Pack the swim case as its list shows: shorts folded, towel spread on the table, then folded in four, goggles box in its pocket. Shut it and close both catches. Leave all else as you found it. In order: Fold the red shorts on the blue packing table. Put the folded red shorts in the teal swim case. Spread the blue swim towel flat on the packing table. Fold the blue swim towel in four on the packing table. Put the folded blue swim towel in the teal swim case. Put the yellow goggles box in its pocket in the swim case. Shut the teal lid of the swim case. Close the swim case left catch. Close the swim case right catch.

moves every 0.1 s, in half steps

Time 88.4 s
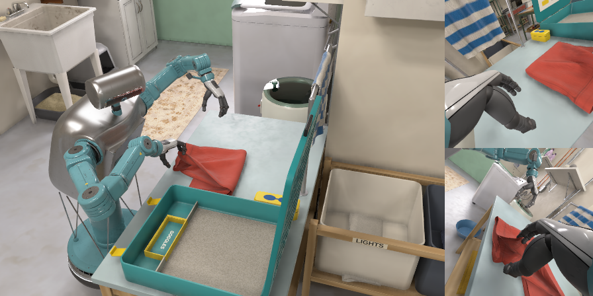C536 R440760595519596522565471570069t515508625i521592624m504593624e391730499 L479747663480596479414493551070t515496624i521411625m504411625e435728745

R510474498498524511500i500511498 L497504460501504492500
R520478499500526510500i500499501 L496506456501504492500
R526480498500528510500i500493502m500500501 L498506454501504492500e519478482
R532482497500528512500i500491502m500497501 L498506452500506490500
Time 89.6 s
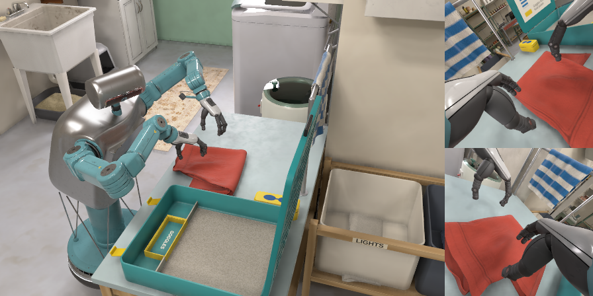C536 R459754593507598517598490516070t515504625i521589625m504589625e405717511 L478753633493598482418504557070t515496624i521411625m504411625e451717729

R530508497503526506500 L497514462
R528508497503524506500 L498514464
R524510498503522506500 L498514468
R522512496503518504500 L499512472
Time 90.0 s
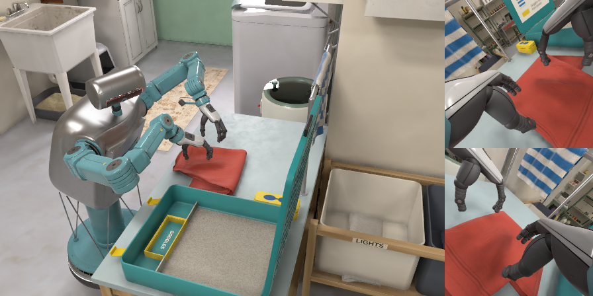C536 R464756592506598518600494499070t515504625i521589625m504589625e409716515 L477756626493598482418504557070t515496624i521411625m504411625e455715722

R518510497502514502500 L498510478
R510504498502508502500 L500506488
hold
R500500500 L500500500
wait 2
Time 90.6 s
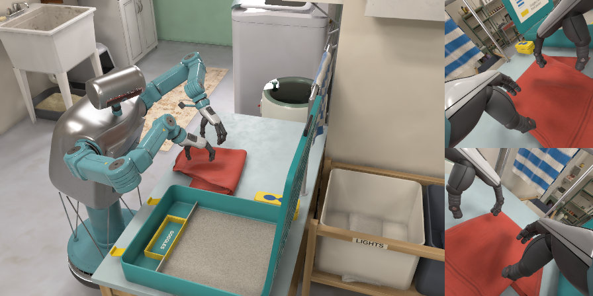C536 R466757592506598519600496493070t515504625i521589625m504589625e410717516 L477757623493598482418504557070t515496624i521411625m504411625e457715720

B496500500
B483500500
B468500501
B458500501
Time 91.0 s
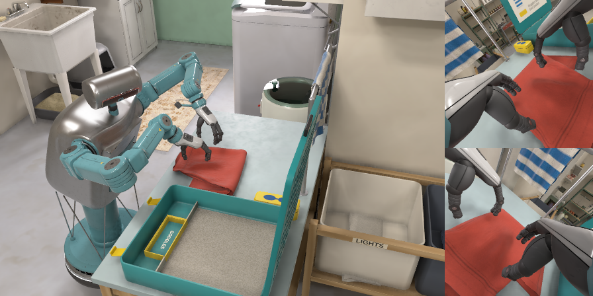C536 R460757594505598519600496494070t515504625i521589625m504589625e404717518 L471757626492598482418504557070t515496624i521411625m504411625e450715722

B459500500
B469500500
B486500500
hold
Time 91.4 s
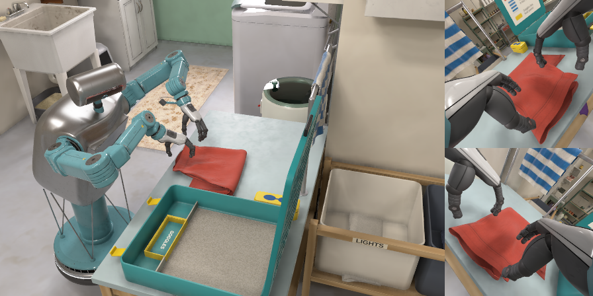C536 R446757599506598519600495494070t515504625i521589625m504589625e391717523 L457756630493598482418505557070t515496624i521411625m504411625e437715727

hold
hold
hold
hold
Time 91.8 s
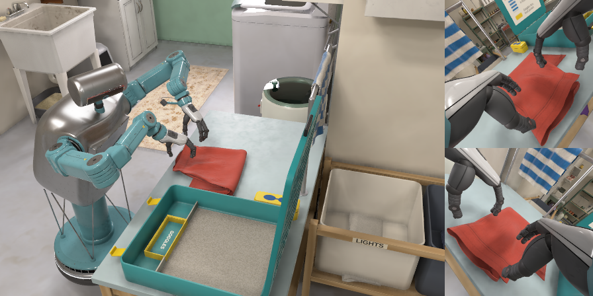C536 R447757598506598519600495494070t515504625i521589625m504589625e392717523 L458757630493598482418504557070t515496624i521411625m504411625e438715726

hold
R495508507500502498500 L492508503498498498500
R492516512501504496500 L485516507498496498500
R489524516501506496500 L479524510496492499500
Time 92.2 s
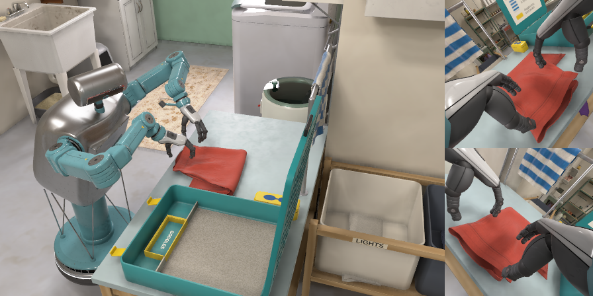C536 R446759600508598519599494492070t515504625i521589625m504589625e392717523 L456759631494598481417506555070t515496624i521411625m504411625e438715727

R489530516501508496500 L479528508495492497500
R490534514501508494500 L481534507495492495500
R493536509501508494500 L487536506495492497500
R497536507 L492538503498494498500
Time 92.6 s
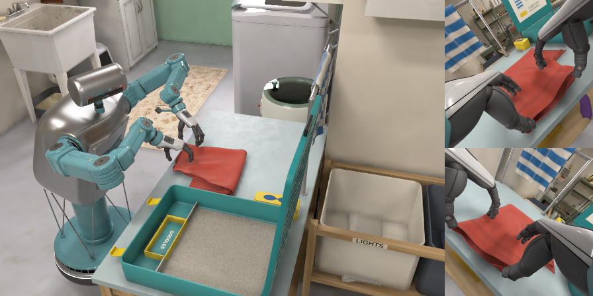C536 R444766603513597519599490486070t515504625i521589625m504589625e395720525 L453766632498597477414510550070t515496624i521411625m504411625e437719729

R499536504 L496536501
R498532500 L498532500
R498524500e502508502 L500526500
R500514500 L500514500
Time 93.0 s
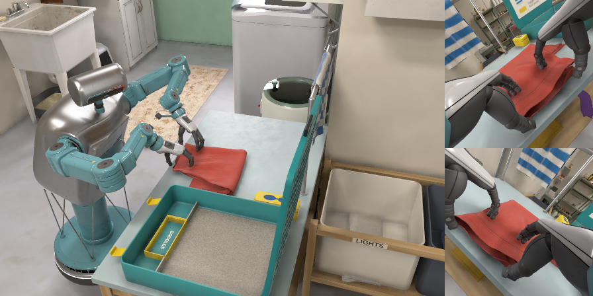C536 R444772603513597519598490486070t515504625i521589625m504589625e396724525 L453772632498597477414510550070t515496624i521411625m504411625e439722729

hold
hold
hold
L500502500
R500504500 L500504500
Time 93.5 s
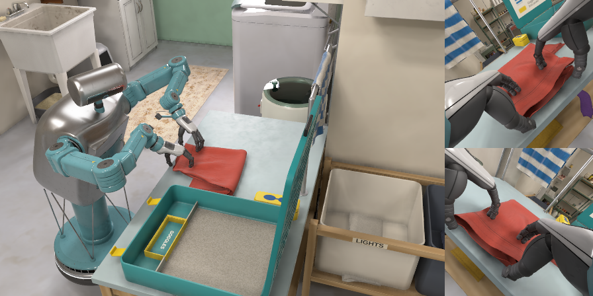C536 R444773603513597519598490486070t515504625i521589625m504589625e396724526 L453773632498597477414510550070t515496624i521411625m504411625e439723729

R500506500 L500506500
R500508500 L500508500
R500508502 L500508500
R500508502 L500508500
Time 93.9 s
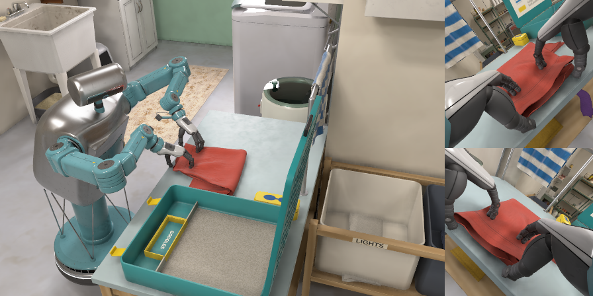C536 R444774603513597519598490486070t515504625i521589625m504590625e396725526 L453774632498597477414510550070t515496624i521411625m504411625e439723729

R500508500500502500500 L500508500
L500510500
R500508500 L500508500
hold
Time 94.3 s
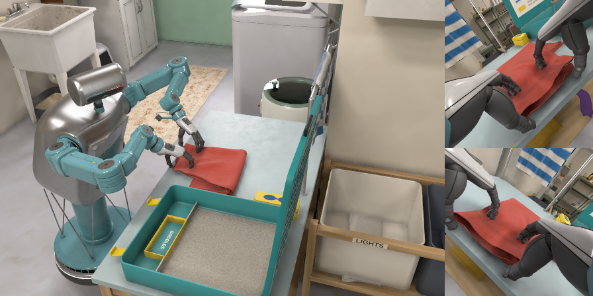C536 R444774603513597519598490485070t515504625i521589625m504590625e397725526 L453774632498597477414510550070t515495624i521411625m504411625e439723729

hold
R500508500
Rm500499500
Rt501500500
hold
Rt500502500i500498500m500497500 Lt500498500i500502500m500502500
R502508500t500503500i500497500m500499500 L502508500t500495500i500504500
R504508499500500498500t501511500i499492500m500496500 L504506497498500498500t500488500i500508500m500504500
R506506499t501523498i499486499m500492499 L506506497497500496500t501476499i500514500m500508500
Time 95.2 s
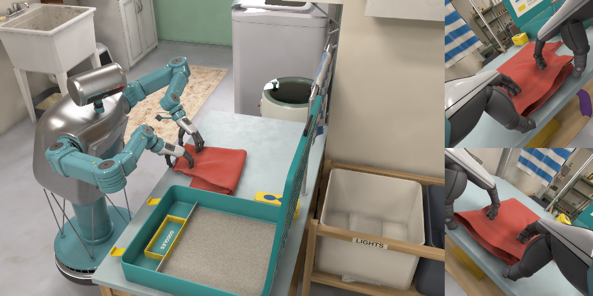C536 R444774603513597519598490485068t515505624i521586625m504588625e397725526 L453774632498597477414510550066t515494624i521415625m504412625e439723729

R506506499499500496500t502528497i499484499m500490499 Lt502472497i500516499m500509499
R506506499t502531494i500481497m500487498 L506508499t502465492i499522496m500514498
R504504499t499493501i501504501m500499501 L506504497498498498500t501477494m500514498
R504504499500502498500t498484502i501508501m500498501 L504502497498498498500t500492498i500508498
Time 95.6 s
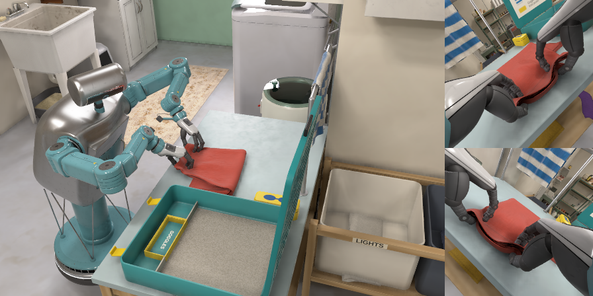C536 R446775603514597519598488486025t517533621i521568624m504578624e397726526 L454775631500597476414512549015t517460619i520437623m504425624e439724728

R506504499t498479503m500498501 L504506497500500498500t499504502i500500501m500507500
R504508499500500498500t498485501i500503500m500497501 L504506499500500498500t499510504i501496502m500501501
R504508499t499494501i500497500 L504506499t498514504i501493502m500499501
R504510499t499501501i500498500 L504506497t499517504i501490502m500496502
